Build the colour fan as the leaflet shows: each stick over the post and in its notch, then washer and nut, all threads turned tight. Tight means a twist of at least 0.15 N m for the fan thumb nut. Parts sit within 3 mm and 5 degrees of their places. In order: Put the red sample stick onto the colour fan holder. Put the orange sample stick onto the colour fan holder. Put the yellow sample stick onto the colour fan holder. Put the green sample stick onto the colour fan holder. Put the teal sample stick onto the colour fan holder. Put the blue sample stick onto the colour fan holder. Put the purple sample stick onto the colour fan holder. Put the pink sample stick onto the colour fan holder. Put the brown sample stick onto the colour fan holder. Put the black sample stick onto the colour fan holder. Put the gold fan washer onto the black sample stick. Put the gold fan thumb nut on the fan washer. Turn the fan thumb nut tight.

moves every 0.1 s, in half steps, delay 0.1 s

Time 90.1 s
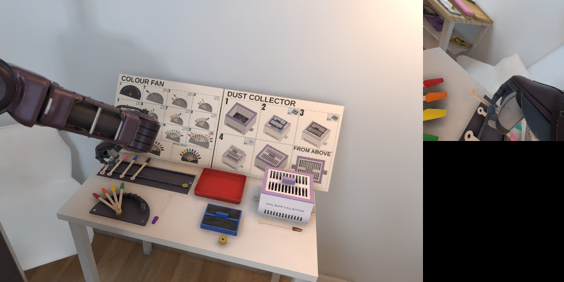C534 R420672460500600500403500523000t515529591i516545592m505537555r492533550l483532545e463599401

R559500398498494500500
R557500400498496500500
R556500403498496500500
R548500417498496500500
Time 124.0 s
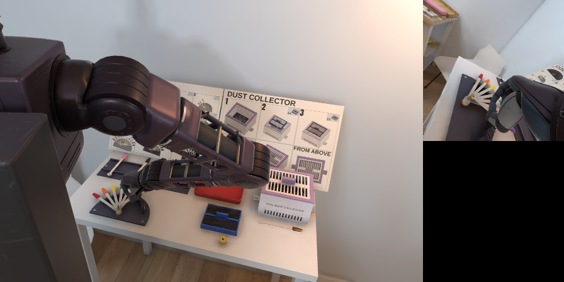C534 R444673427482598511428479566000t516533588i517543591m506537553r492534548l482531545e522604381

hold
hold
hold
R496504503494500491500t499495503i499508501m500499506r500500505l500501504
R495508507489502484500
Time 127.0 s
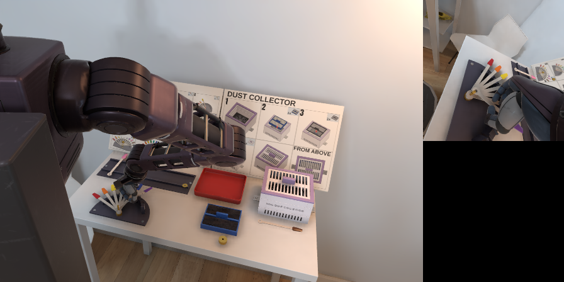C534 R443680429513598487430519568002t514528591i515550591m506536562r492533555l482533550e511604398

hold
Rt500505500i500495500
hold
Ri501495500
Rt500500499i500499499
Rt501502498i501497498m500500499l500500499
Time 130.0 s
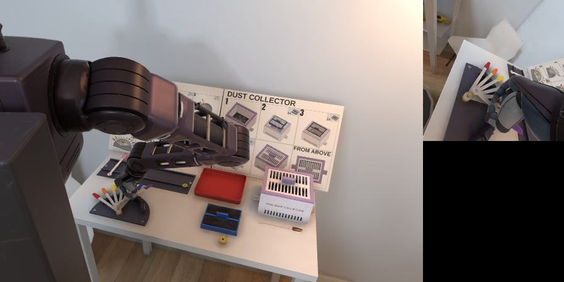C534 R443676429509599492429512569000t515531590i516547591m506536556r492533550l483532546e514603396

R502486498513500516500
R500490498513500514500
hold
R498496498
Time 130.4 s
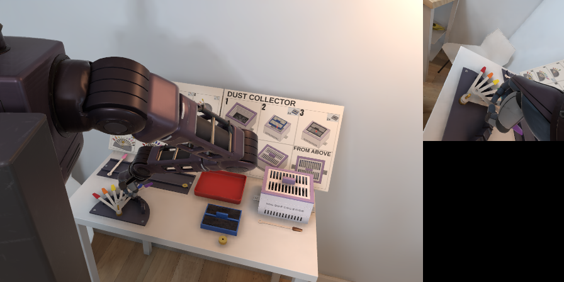C534 R443674429500600499428501570000t515531590i516547591m506536556r492533550l483532546e517603391

hold
hold
hold
R500502498502496502500
R499504496505490503500
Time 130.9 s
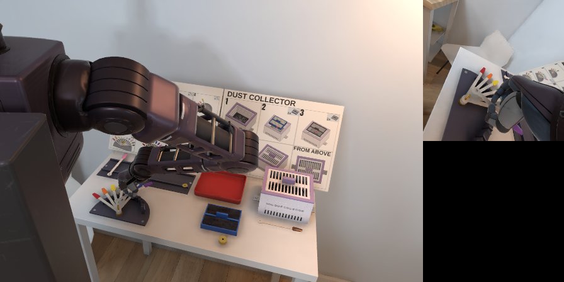C534 R443673429500600500428500570000t515531590i516547591m506536556r492533550l483532546e518603391

R499504494507486505500
R497502495507486505500
R497502495507486503500
R497502495507486503500
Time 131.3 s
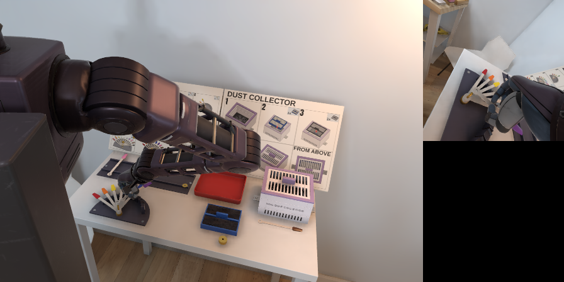C534 R443674429497600504423495563000t515531590i516547591m506536556r492533550l483532546e519602391

hold
hold
hold
R500504500
R498506500
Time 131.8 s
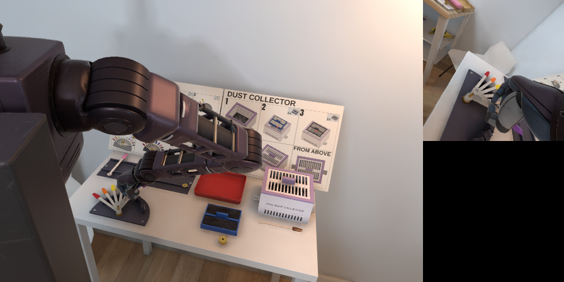C534 R443674428496600506419493559000t515531590i516547591m506536556r492533550l483532546e519602391

R498508500498498500500
R498506500
R498506500
R498506498
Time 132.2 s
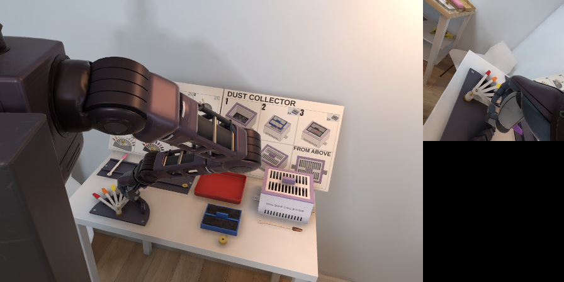C534 R443676428496600505419493558000t515531590i516547591m506536556r492533550l483532546e518602391

R498510498
R498514498
R498514500
R500510500
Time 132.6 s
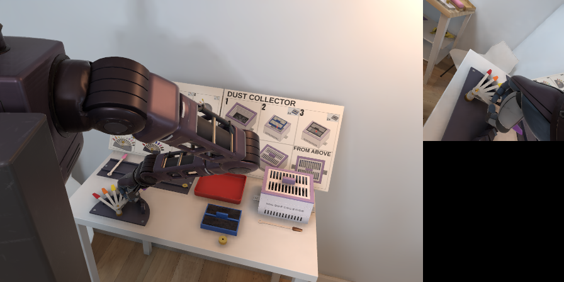C534 R443678428495600505419493558000t515531590i516547591m506536556r492533550l483532546e517603391

R500508500
R498506498
R498504498502500498500
hold
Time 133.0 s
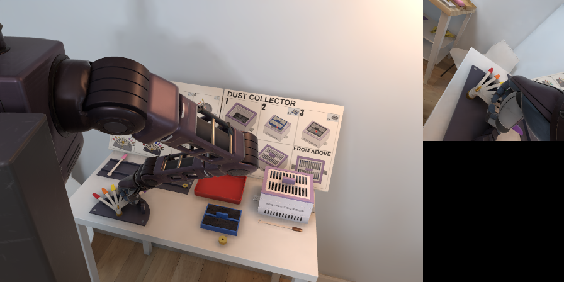C534 R443680428496600505419493558000t515531590i516547591m506536556r492533550l483532546e517604390

hold
hold
Rt500503499i500498499
Rt500501500i500499500
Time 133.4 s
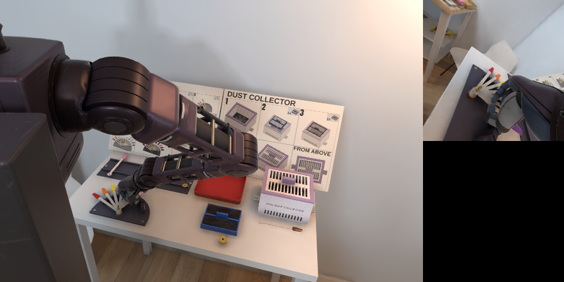C534 R443680428496600506419494558000t515531590i516547591m506536556r492533550l483532546e517604390

Rt500498500i500502500
Rt500495500i500505500
Rt500494500
Rt500496500i499505500m500500503r500500502l500500501
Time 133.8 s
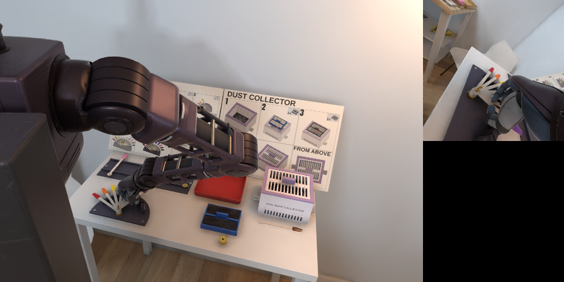C534 R443680428496600506419494558004t515527591i515551592m506536556r492533550l483532546e517604390

Rm500500505
Rm500500505r499501504l499501503
R498498500m500500504
R498494500r500501503l500500502
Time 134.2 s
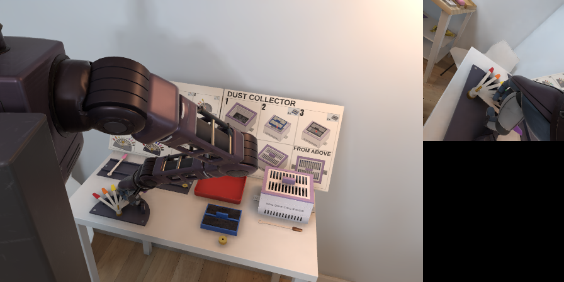C534 R443680428496600506419494558007t515525591i515554592m506536561r492534554l482533548e517604390

R498488500l500500502
R498482498r500500501
R500478498
R500476500
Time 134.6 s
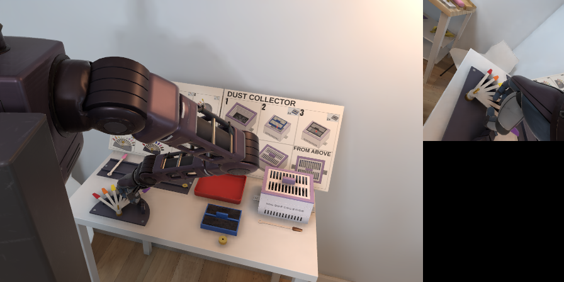C534 R443677428496600506419494558007t515525591i515554592m506536562r492534555l482533550e518603391

R498482500e508486509
R498490498
hold
hold
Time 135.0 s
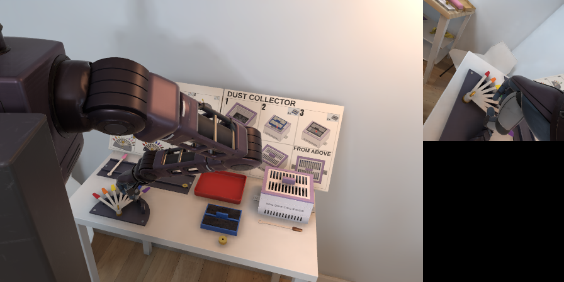C534 R443674428496600506419494558007t515525591i515554592m506536562r492534555l482533550e519601392

hold
R498498500
Re504504501
Re507508503
Re511514502
R498500500e509512502
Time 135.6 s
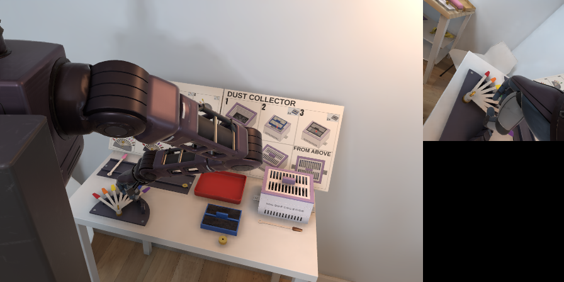C534 R443674428496600506419494558007t515525591i515554592m506536562r492534555l482533550e520602392

Re506510501
hold
hold
hold
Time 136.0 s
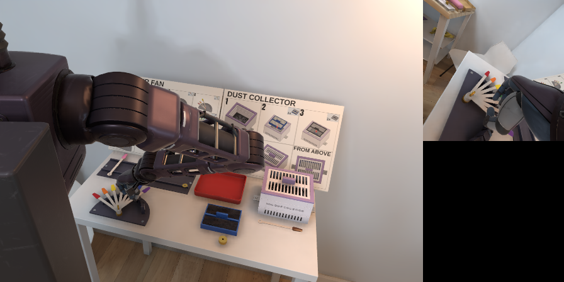C534 R443674428496600506419494558007t515525591i515554592m506536562r492534555l482533550e521604392

hold
hold
Re502516481
Re501530463
Re496538452
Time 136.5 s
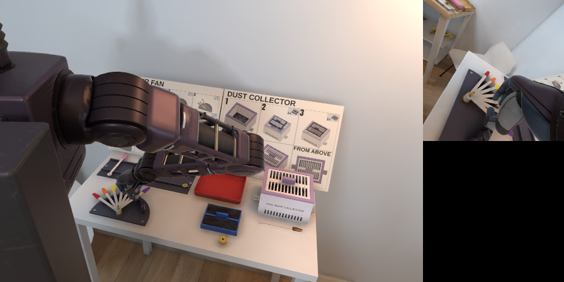C534 R443674428496600506419494558007t515525591i515554592m506536562r492534555l482533550e521606389

Re492538453
Re490540451
Re485540448
Re479542447
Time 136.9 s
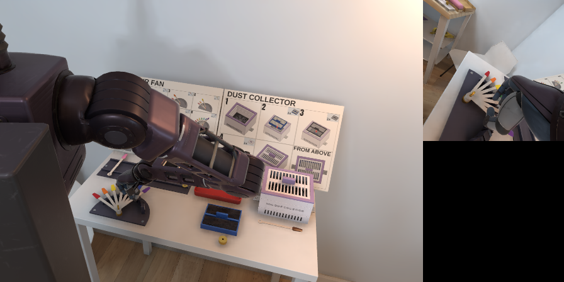C534 R443674428496600505419494558007t515525591i515554592m506536562r492534555l482533550e519614380

Re475542446
Re468546445
Re462544445
Re469532457
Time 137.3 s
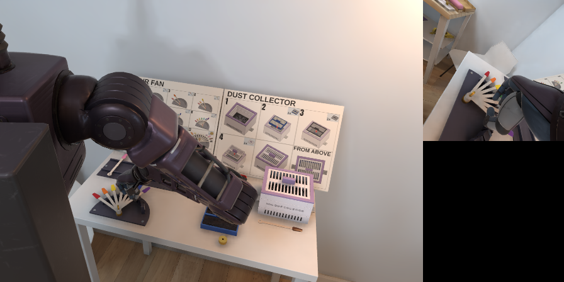C534 R443674428496600505419494558007t515525591i515554592m506536562r492534555l482533550e513623369

hold
hold
hold
hold
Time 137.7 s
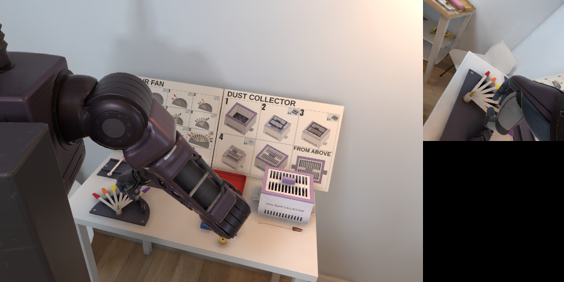C534 R443674428496600506419494558007t515525591i515554592m506536562r492534555l482533550e510624367

R496500503
R491500514500498500500
R484500530498496500500
R472500553498490498500
R464500571498486498500
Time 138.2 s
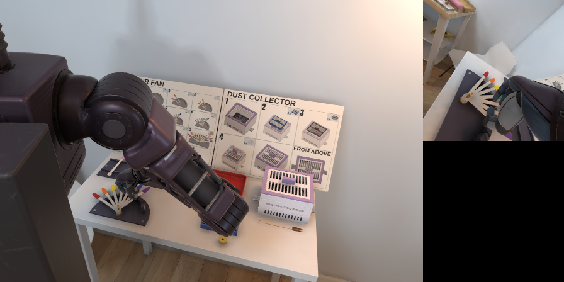C534 R441674432496600505418494557007t515525591i515554592m506536562r492534555l482533550e508625373

R455498587498482498500
R450498594498478498500
R447498599497476496500
R447498601497476496500
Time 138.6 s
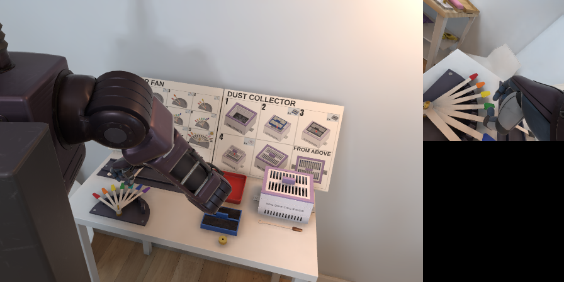C534 R432674449497600503411496545007t515525591i515554592m506536562r492534555l482533550e496624392

R449498598497476496500
R452500594497478496500
R457510580500482498500
R466522562500486498500
